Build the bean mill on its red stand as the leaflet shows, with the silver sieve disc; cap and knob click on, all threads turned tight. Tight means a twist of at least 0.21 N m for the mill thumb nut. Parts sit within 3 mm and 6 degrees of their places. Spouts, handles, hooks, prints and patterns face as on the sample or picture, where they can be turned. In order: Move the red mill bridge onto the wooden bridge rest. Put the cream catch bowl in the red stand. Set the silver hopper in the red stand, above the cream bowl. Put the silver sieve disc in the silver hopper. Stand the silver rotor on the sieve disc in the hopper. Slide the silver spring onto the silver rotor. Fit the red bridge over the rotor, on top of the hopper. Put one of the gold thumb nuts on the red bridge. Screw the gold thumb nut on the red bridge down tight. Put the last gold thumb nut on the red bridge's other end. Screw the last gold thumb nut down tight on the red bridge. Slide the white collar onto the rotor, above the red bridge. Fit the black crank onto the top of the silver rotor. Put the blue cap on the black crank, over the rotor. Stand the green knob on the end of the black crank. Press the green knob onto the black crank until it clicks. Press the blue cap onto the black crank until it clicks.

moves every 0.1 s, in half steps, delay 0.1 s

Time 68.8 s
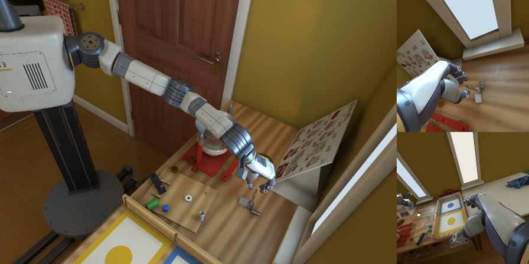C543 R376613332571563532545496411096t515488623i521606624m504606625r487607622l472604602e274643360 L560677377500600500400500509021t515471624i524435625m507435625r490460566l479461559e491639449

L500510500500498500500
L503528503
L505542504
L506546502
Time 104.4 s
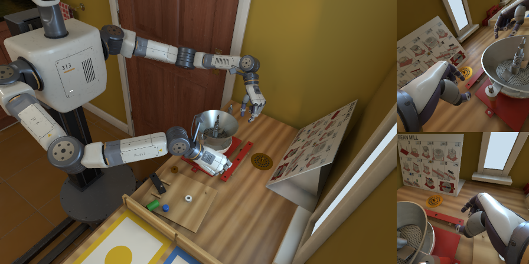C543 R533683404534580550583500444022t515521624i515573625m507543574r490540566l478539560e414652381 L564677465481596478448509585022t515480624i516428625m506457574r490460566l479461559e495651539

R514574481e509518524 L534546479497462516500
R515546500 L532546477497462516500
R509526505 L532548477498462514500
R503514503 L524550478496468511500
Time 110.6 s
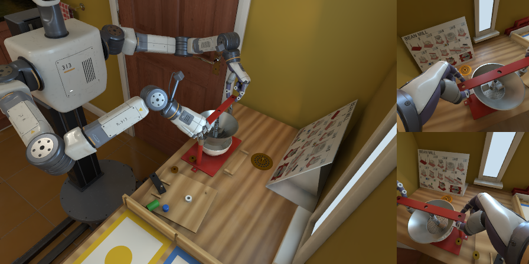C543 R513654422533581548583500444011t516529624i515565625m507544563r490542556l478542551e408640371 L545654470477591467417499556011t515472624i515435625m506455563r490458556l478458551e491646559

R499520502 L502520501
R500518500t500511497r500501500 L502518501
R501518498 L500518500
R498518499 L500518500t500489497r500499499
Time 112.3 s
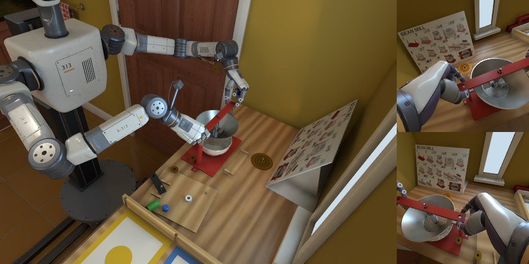C543 R513663423534581547582499443011t515529624i515566625m507544563r490543556l478542551e407646371 L545662470478591466417500556011t515472624i515435625m506455563r490457556l478458551e490649561

hold
R498506499 L500506500
R498512499 L500512500
R498516499 L499514502
R498512499 L499510502
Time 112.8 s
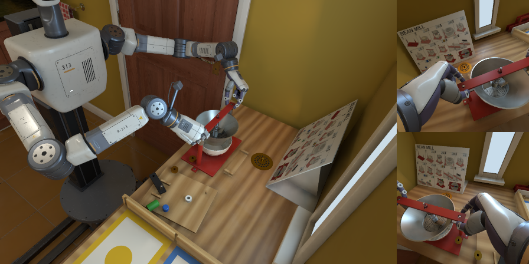C543 R513664423534581547582499443011t515529624i515566625m507544563r490543556l478542551e407646371 L545664470478591466417501556011t515472624i515435625m506455563r490457556l478458551e489650561

R498510499 L499510502
R498508499 L500508500
hold
hold
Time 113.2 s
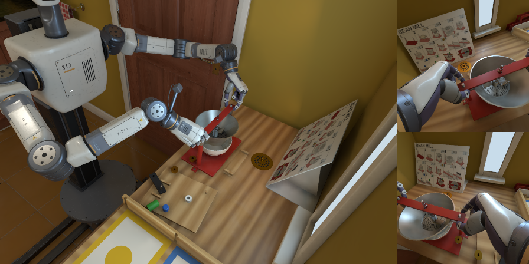C543 R513666423534581547582499443011t515529624i515566625m507544563r490543556l478542551e406648371 L545666470478591466417500556011t515472624i515435625m506455563r490457556l478458551e489651562

hold
R500504500 L499504502
R500508500t500508498i501492498 L499508502t500491498i501509498
Rt500503499i500497499 Lt500497499i500503499
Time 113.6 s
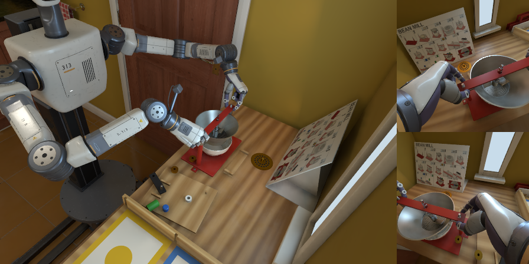C543 R513667423534581547582499443011t515529624i515566625m507544563r490543556l478542551e406648371 L545666470478591466417500556011t515472624i515435625m506455563r490457556l478458551e489651562

R500500500t500499500i500501500 L500500500t500501500i500499500
Rt500497500i500503500 Lt500503500i500497500
Rt500497500 Lt500503500i500497500
hold
Rt500497500m500499503r500499502l500499502 Lt500502500i500498500m500501503r500501502l500501502
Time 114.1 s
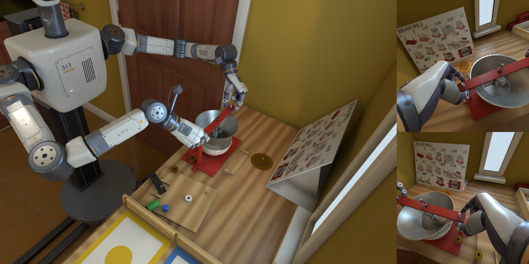C543 R513667423534581547582499443015t515527624i515569625m507544563r490543556l478542551e406648372 L545667470478591466417501556015t515474624i515432625m506455563r490457556l478458551e489651562

Ri500501500m500499507r500497504 Li500498500m500501506r500501504l501503503
R497492497t500498500m500499508r500498506l501498505e497490495 L503490503m500500507r500503505l501502505
R491480489i500501501m500500506r500499503l500499504e490484486 L507472511t500501500m500500506r500501506
R487470481m500500504r500500502l500500503 L504454514496498501500m500500505
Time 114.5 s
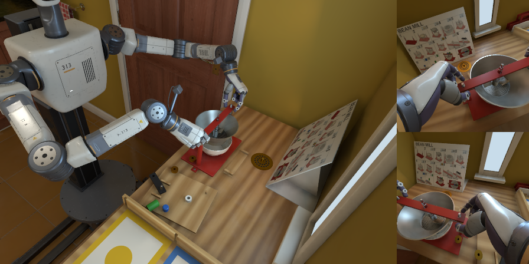C543 R512667422534581547582499443017t515524624i515570625m507543569r490540560l478541554e406648371 L545666470477591466417500556018t515476624i515430625m506456568r490459560l479461555e489651562

R486468479502500501500t500499500r500500502l500500502 L493446508491492503500m500501503r500500504l500500502
R488472484m500500502 L479448500483486507500m500500502r500500502
R492482491r500500502l501500501 L468456490478482510500t500501501m500500502r500500502l500500502
R497492495r500500502l501500501 L459464485473480513500r500500501
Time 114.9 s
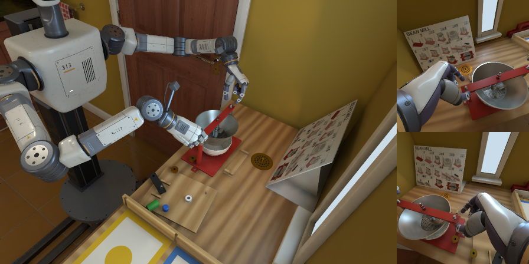C543 R510661419534581548582499443019t515523624i515571626m507543573r490540563l478540557e404645368 L544656471477588459414502552018t515476624i515429625m507457573r490460565l478461558e488648564

Rr500500502 L457468483473478513500
Rr500500502 L455466482473478513500l501500501
R500500500l500499501 L455464482473478513500
L460468486476480511500
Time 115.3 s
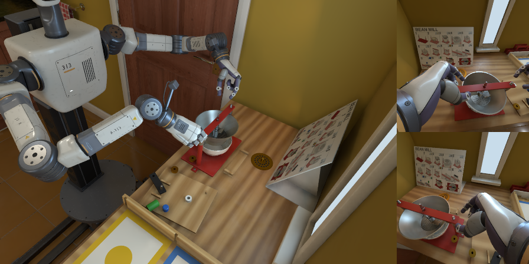C543 R510660418534581548582499443019t515523624i515570626m507543574r490540565l479540558e403644368 L536649467478577441407503538019t515477625i515429625m507457574r490460566l478461559e485649570

L468472490478484510500
L475478492483488507500
L485486495490492505500
hold
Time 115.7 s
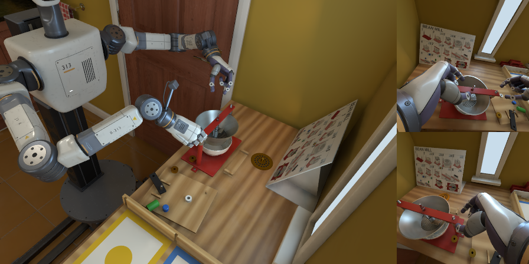C543 R509660418534581548582499443019t515523624i515570626m507543574r490540566l478539559e403644368 L529642465481566427404501526019t515477625i515429625m507457574r490460566l479461560e482648574

hold
L500500500
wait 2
R500496500 L500496500e499490504
R500484500e500482500 L500484500e499478504
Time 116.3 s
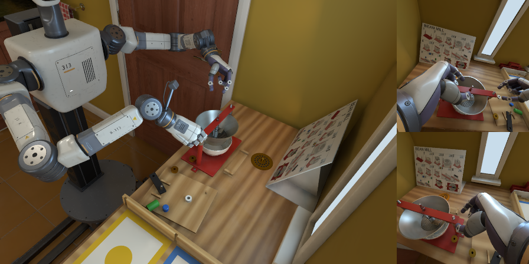C543 R509660418534581548582499443019t515523624i515570626m507543574r490540566l478539559e403644368 L528641464481565426403500525019t515477625i515429625m507457574r490460566l479461560e482648574

R500468500e500466500 L500468500e499464502
R500452500e500452500 L500452500e500456500
R500442500e502446501 L500442500e503450499
R500442500e502448501 L500442500e503452497
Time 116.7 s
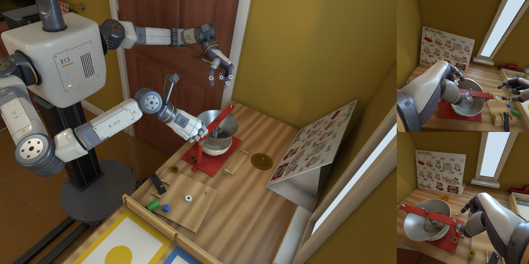C543 R510652418534581548582499443019t515523624i515570626m507543574r490540566l478539559e403638368 L528634464481565426403500525019t515477625i515429625m507457574r490460566l479461560e482642575

R500448500e502452501 L500450500e501454498
R500454500e500454500 L500454500e499454502
R500458500e500456500 L500458500e499456502
R500460500e500458500 L500460500e499458502
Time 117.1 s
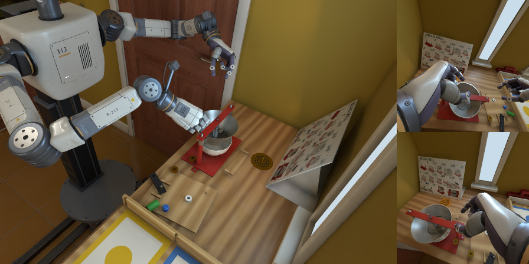C543 R510642418534581548582499443019t515523624i515570626m507543574r490540566l478539559e404628368 L528624464481565426403500525019t515477625i515429625m507457574r490460566l479461560e483632574

R500470500e498464499 L500470500e496460505
R500486500e498478499 Le497474503
hold
hold
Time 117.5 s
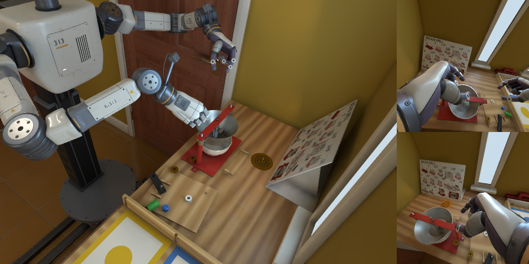C543 R509637418534581548582499443019t515523624i515570626m507543574r490540566l478539559e403621368 L528619464481565426403500525019t515477625i515429625m507457574r490460566l479461560e482624575

hold
hold
hold
R491524503501514498500t500496501i500504500 L500498500
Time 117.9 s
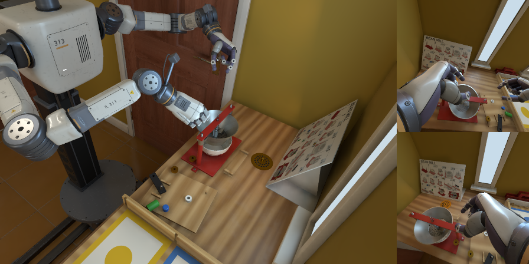C543 R510637418534581548582499443019t515523624i515570626m507543574r490540566l478539559e403621368 L528619464481565426403500525019t515477625i515429625m507457574r490460566l479461560e482625575

R483552507501528496500
R476576509504536495500t500497500
R476576511504538493500
R475584513504540493500
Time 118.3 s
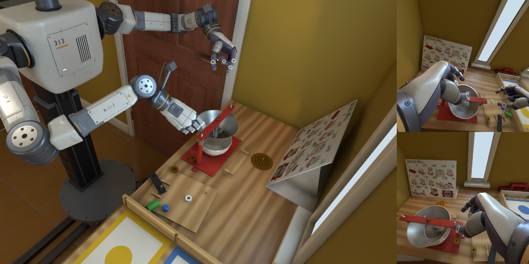C543 R507648419545579542570498429024t515520624i515574626m507543574r490540566l478539559e402627369 L528619464481565426403500525019t515477625i515429625m507457574r490460566l479461560e482625575

R476588516504540493500e496566528
R478596518504540493500e499568537
R481600519504540493500e503568545
R481604521504540495500e502572553
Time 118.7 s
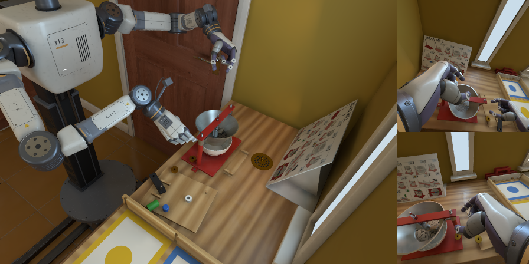C543 R502666422559575530548498412025t515519624i515574626m507543574r490540566l478539559e401641374 L528619464481565426403500525019t515477625i515429625m507457574r490460566l479461560e482624575

R481606521504542495500e502570559
R480604525504542493500e503568566
R482598526504538493500e502562568
R495580522503528497500e504544560
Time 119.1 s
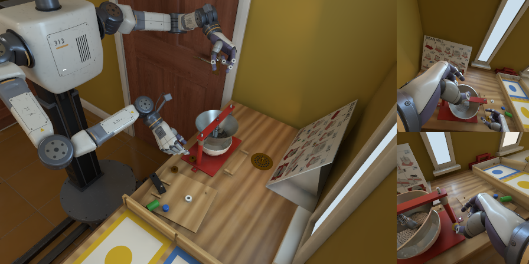C543 R499687426568572514521499402025t515519624i515574626m507543574r490540566l478539559e401655386 L528619464481565426403500525019t515477625i515429625m507457574r490460566l479461560e482624575

R510558514501516498500e509524545
R515534507
R510520503500502500500
hold
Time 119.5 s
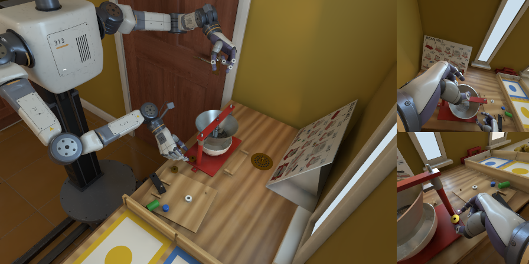C543 R500697428570571507511499401025t515519624i515574626m507543574r490540566l478539559e403662395 L528619464481565426403500525019t515477625i515429625m507457574r490460566l479461560e482624575

hold
hold
R511512499
R520522498
R523528499
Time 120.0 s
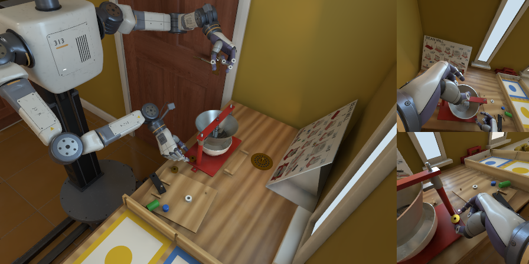C543 R502699428570571507510500401025t515519624i515574626m507543574r490540566l478539559e403662397 L528619464481565426403500525019t515477625i515429625m507457574r490460566l479461560e482624575

R521524500500502500500t500504500i500496499
R518518502t500505500i500495499r500500499
R514512502t500503500i500496500r501500500
R508508500t500503500i500497500r500500499
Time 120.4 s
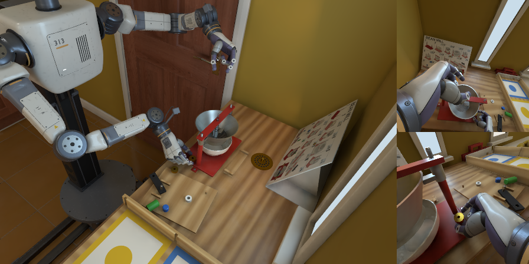C543 R506704428570571506509500400020t515522624i515571625m507543574r490540566l478539559e405663400 L528619464481565426403500525019t515477625i515429625m507457574r490460566l479461560e482624575

Rt500499500i500501500r500500501
Rt500504499i500497499r499500500
Rt499504500i499496500
Ri499497500
Rt499500500i500501500
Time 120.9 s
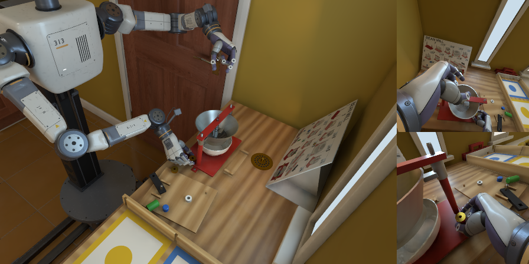C543 R507704428570571507509500400015t516525624i515568625m507543574r490540566l478539559e405663401 L528619464481565426403500525019t515477625i515429625m507457574r490460566l479461560e482624575

Rt500504499i501497499m500500499r500500499l501500499
Rt500508498i501492498m500500497r500500497l501500497
Rt500510498i501490498
R500500500t500508498i501492498m500500497r500500497l501500497
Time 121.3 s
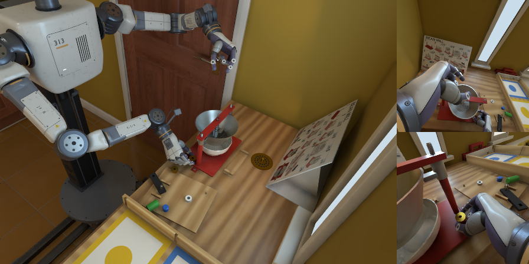C543 R507704428570571507509500400014t516526624i515567625m507543572r490540564l479539557e405663401 L528619464481565426403500525019t515477625i515429625m507457574r490460566l479461560e482624575

Rt499505499i500496499m500500497r500500497l501501498
Rt499504500i500498500m500500497l500500498
Rm500500497r500501498l500501498
Rt499504499m500501498
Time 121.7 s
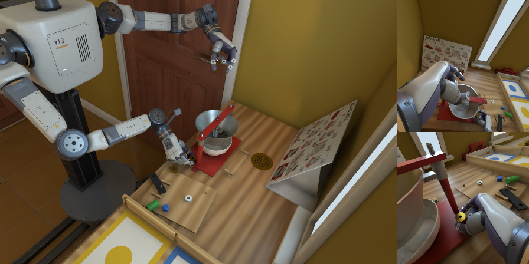C543 R507704428570571506509500400014t516526624i515568625m507543568r490540561l479539555e405663401 L528619464481565426403500525019t515477625i515429625m507457574r490460566l479461560e482624575

Rt499505499i501494499
R500496500
R496486499
R488468498500498500500e498490479
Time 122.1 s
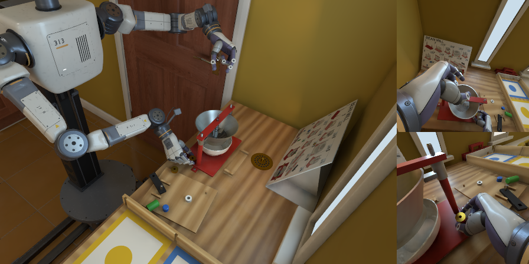C543 R506703428570571506509500400015t515526624i515568625m507544566r490541560l479540554e405663400 L528619464481565426403500525019t515477625i515429625m507457574r490460566l479461560e482624575

R474448496e490486464
R466426494500494500500e487480454
R471406493500488500500t501507499r500501499e488474450
R481392492500484500500t502508498i501493498m500500499e495464448
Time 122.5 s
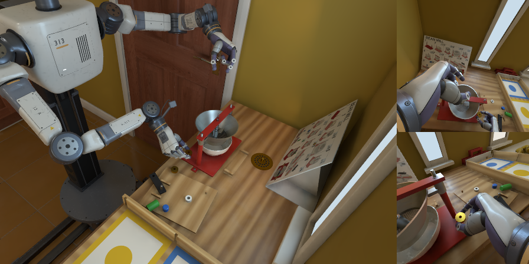C543 R501692428570571509512500401015t515526624i515567625m507544566r490541560l479540554e404660395 L528619464481565426403500525019t515477625i515429625m507457574r490460566l479461560e482624575

R488388492500484500500t502509498i501491498m500500498r500501498l500501499e500458452
R499390491500482500500t501510498i501490498r500501498l500501498e505454458
R518392491500478500500t500511498i501489498m500501498r500501498e513448464
R539402489500476500500t501511497r500501498e519444472
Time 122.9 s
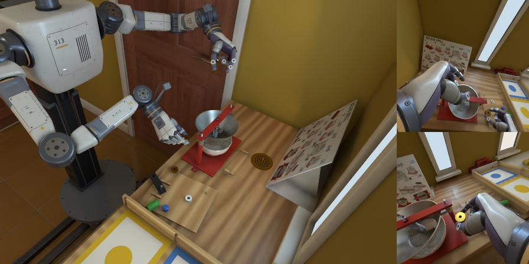C543 R499670426569571517524500403014t516527624i515567625m507544565r490542558l478541552e403652385 L528619464481565426403500525019t515477625i515429625m507457574r490460566l479461560e482624575

R560412487500474500500i502489497e525442481
R563446486500476500500t501511497m500500499e518458489
R548488488500482500500e508482494
R528518492e500500500
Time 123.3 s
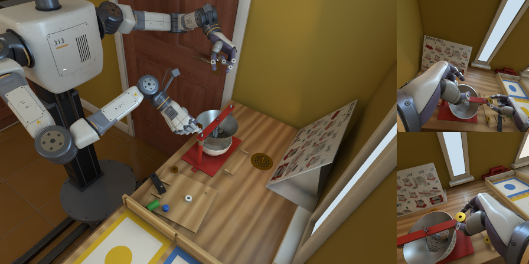C543 R510656424564571528540500408014t516527624i515566625m507545563r490543556l478541552e408642381 L528619464481565426403500525019t515477625i515429625m507457574r490460566l479461560e482624575

R514518494501496498500
R507508498
R503504499t500510498i501492498l500501499
Rt500506499i501495499
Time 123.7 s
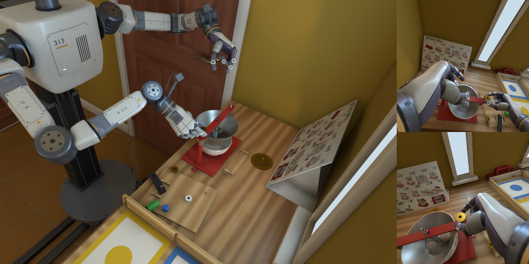C543 R513658423564571530543500410014t516527624i515567625m507545563r490543556l478542551e408642381 L528619464481565426403500525019t515477625i515429625m507457574r490460566l479461560e482624575

Rt499505499i500496499m500500502r500500501l500500501
Rt500505499m500499503r500500502l501499502
Rr500499502
R497504501501500503500l501499502
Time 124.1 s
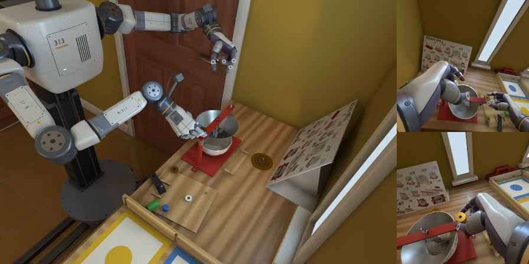C543 R513659423564571530543500410014t515527624i515568625m507544565r490542558l479541553e408642381 L528619464481565426403500525019t515477625i515429625m507457574r490460566l479461560e482624575

R497508501503500503500
R497510501
R500510500
R500508500
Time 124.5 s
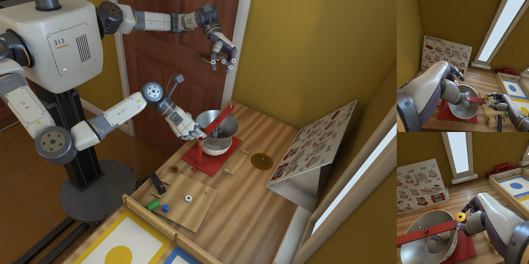C543 R513660424563571531543502410014t515527624i515568625m507544566r490542559l479541554e407643381 L528619464481565426403500525019t515477625i515429625m507457574r490460566l479461560e482624575

R500506500
R500504500
hold
hold
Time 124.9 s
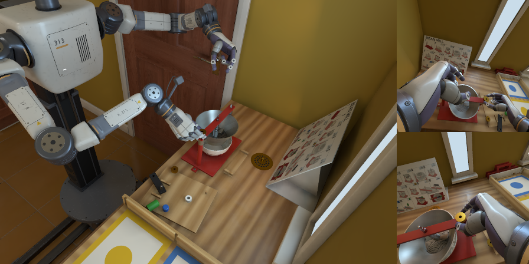C543 R513662424563571531543502410014t515527624i515568625m507544566r490542559l479541554e407643381 L528619464481565426403500525019t515477625i515429625m507457574r490460566l479461560e482624575

hold
R500506500
R499510502501500503500
R499510502
hold
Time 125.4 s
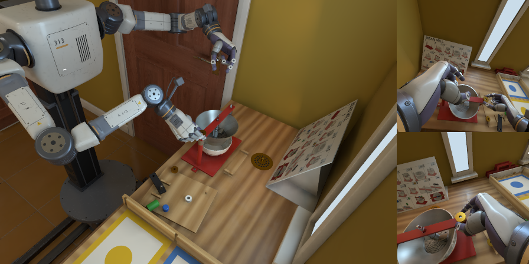C543 R513663423563571532543502410014t515527624i515568625m507544566r490542559l479541554e407644382 L528619464481565426403500525019t515477625i515429625m507457574r490460566l479461560e482624575

Ri501494499m500500501r500500501
Rt500507499i501493499r499500500
Rt500508498i501492498m500500499r499501499l500500499
R502502501496498507500t500504499i500496499m500500499r500500499
R504500501488494517500t500499500i499500500r501500500l501500500
R505498504483492528500t500497500i500502500l500500501
